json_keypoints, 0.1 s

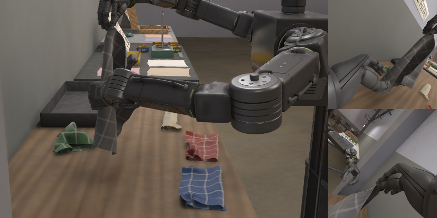R 549 -40 440, 23 44 -87, 40 77 50, 0, tips 12 38 105, 20 43 106, 4 40 106, -11 38 102, -23 40 92. L 538 113 281, -27 -86 -42, -95 30 0, 23, tips 12 -21 104, 18 -57 105, 4 -57 105, -10 -58 102, -23 -59 92. Base. Camera 445 1259 570, -4 -96 -27, -100 3 1
{"right": {"points": [520.8, -92.9, 543.4, 544.8, -47.3, 434.5, 552.9, -32.0, 444.6], "thumb": [12.5, 38.3, 104.9], "index": [20.4, 43.3, 105.9], "middle": [4.0, 40.2, 106.4], "ring": [-10.6, 38.1, 102.4], "little": [-23.1, 39.7, 92.1]}, "left": {"points": [571.0, 216.4, 331.7, 517.5, 119.3, 280.9, 558.6, 106.1, 281.1], "thumb": [12.5, -21.5, 104.4], "index": [17.8, -57.2, 105.3], "middle": [3.7, -57.3, 105.2], "ring": [-10.4, -57.7, 101.9], "little": [-23.3, -59.5, 92.2]}, "base": [0.0, 0.0, 0.000]}

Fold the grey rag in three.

{"right": {"points": [520.6, -92.7, 543.5, 544.7, -47.2, 434.7, 552.7, -31.9, 444.7], "thumb": [15.5, 61.3, 95.0], "index": [15.6, 27.5, 98.9], "middle": [3.9, 33.3, 102.5], "little": [-23.2, 39.7, 92.1]}, "left": {"points": [570.9, 216.4, 331.7, 517.4, 119.3, 280.9, 558.7, 106.1, 281.1], "thumb": [12.4, -21.9, 104.4], "index": [17.8, -57.6, 106.0], "middle": [3.8, -57.3, 105.2], "ring": [-10.4, -57.6, 101.9], "little": [-23.3, -60.2, 92.2]}, "base": [-0.1, 0.1, 0.000]}
